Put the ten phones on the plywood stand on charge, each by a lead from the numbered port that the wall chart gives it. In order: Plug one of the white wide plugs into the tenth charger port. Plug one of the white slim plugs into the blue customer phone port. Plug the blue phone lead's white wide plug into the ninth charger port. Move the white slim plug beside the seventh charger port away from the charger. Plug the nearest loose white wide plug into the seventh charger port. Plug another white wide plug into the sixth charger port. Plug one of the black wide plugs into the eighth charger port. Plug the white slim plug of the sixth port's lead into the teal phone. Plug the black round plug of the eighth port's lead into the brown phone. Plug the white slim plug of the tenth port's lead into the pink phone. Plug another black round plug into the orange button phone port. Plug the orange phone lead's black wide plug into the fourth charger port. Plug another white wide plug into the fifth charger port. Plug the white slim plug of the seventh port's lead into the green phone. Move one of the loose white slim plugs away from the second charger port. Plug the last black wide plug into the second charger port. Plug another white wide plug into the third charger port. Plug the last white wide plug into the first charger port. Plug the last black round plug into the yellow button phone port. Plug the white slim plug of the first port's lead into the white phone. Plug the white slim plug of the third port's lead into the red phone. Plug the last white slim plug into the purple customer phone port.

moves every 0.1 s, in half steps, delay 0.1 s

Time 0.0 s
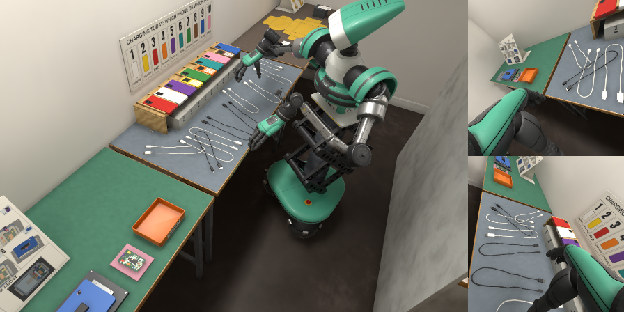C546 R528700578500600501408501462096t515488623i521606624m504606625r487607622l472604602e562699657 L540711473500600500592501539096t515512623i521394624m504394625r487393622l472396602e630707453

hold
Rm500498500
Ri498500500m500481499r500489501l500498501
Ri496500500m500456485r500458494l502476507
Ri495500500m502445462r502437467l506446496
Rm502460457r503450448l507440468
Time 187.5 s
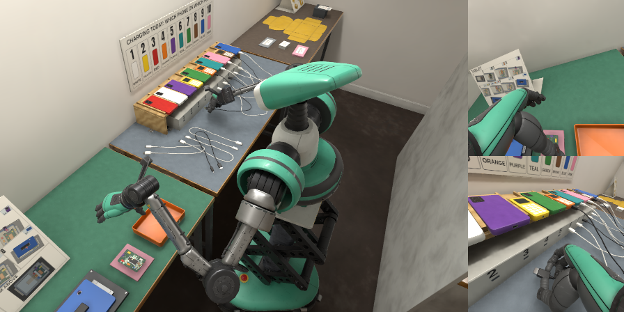C546 R479746571457590503507500600004t518533606i518560608m506544564r491541557l479541552e580680553 L423706377500598517600500498096t515512623i521394624m504394625r487393622l472396602e501711328

R509508560500548498500
R498512550500538500500i504483489r500502499l500501499e453506493
R490514535502524500500
R488510519502512500500
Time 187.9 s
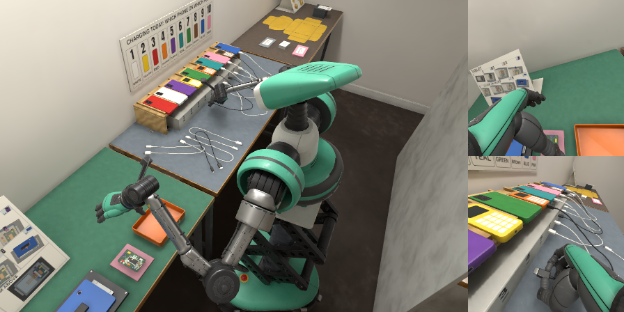C546 R481748585461591517542501591004t518533606i518560608m506545563r490542556l478541551e571681552 L423705377500599517600501498096t515512623i521394624m504394625r487393622l472396602e501711328

R494506508
hold
hold
hold
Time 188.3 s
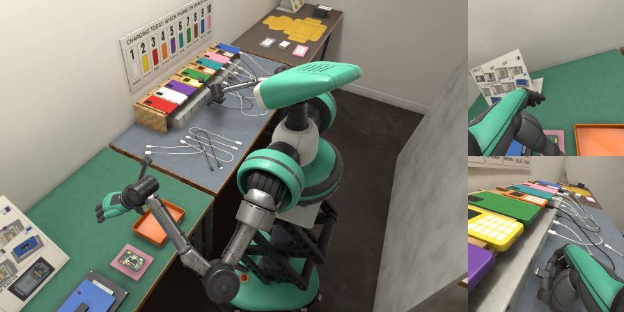C546 R480749588462591520546500589004t518533606i518560608m506545563r490543556l478542551e568682551 L423706377500598517600500497096t515512623i521394624m504394625r487393622l472396602e501711328

R497498503
R491496504
R489496505
R493498504
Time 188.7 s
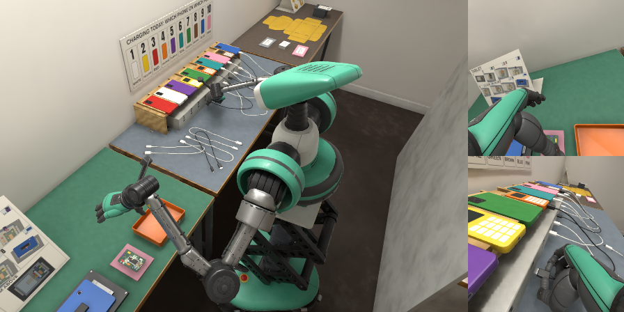C546 R479749588462591520546500589004t518533606i518560608m506545563r490543556l478542551e567682551 L423706377500598517600501498096t515512623i521394624m504394625r487393622l472396602e501711328

R497500503
R497502503
R496500501500502500500
R494498500500506500500
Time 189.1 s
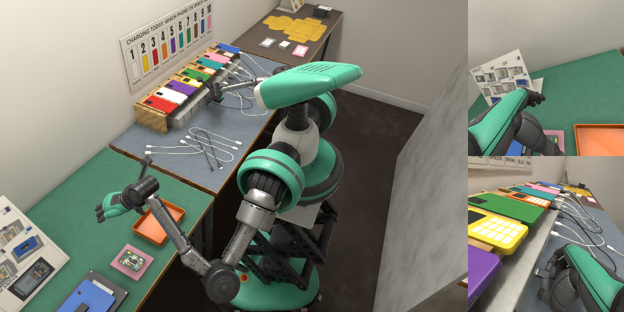C546 R478749589462591520546500589004t518533606i518560608m506545563r490543556l478542551e566683551 L423705377500598517600501497096t515512623i521394624m504394625r487393622l472396602e501711328

R492498500500508500500
R490500502500510500500
hold
R492498500
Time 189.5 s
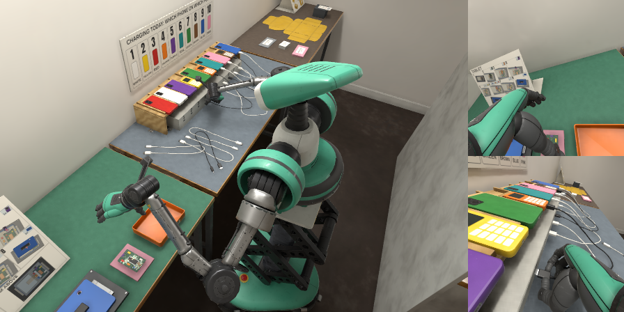C546 R477749589464591522552500586004t516533606i518560608m506545563r490543556l478542551e563683550 L423705377500598517600501497096t515512623i521394624m504394625r487393622l472396602e501711328

hold
hold
R492496502496500493500
R490496502493502489500
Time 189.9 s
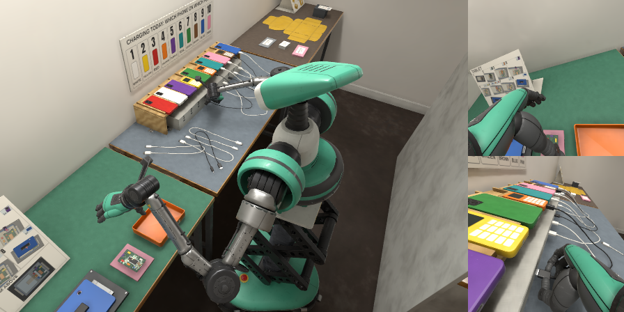C546 R477749589465591522552500585004t516533606i518560608m506545563r490543556l478542551e562683550 L423705377500598517600501497096t515512623i521394624m504394625r487393622l472396602e501711328

R488498503501502506500
R490502502511502520500
R490500502506500507500
R488496503495500489500
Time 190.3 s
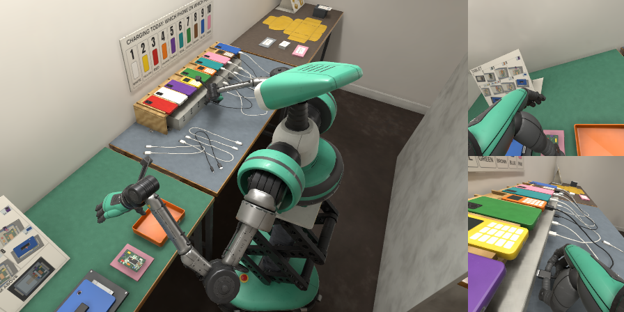C546 R477749589462589524554500584004t515534606i518560608m506545563r490543556l478542551e562684550 L423705377500598517600501497096t515512623i521394624m504394625r487393622l472396602e501711328

R486498503501500504500e494494500
R488502503512500524500
R488502503509498518500
R486498503500498502500t506515492i504482488
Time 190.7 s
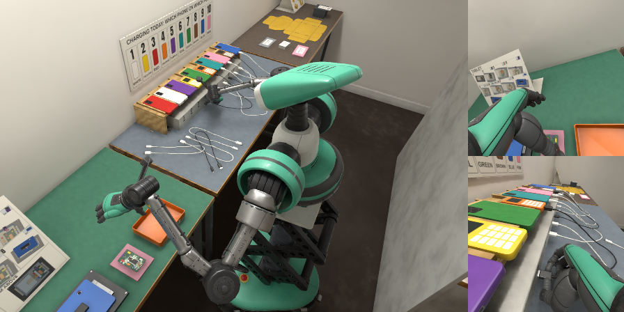C546 R476749590459587527554500584004t514534606i518560609m506545563r490543556l478542551e563684550 L423706377500598517600501497096t515512623i521394624m504394625r487393622l472396602e501711328

hold
R488498501500500502500
hold
hold
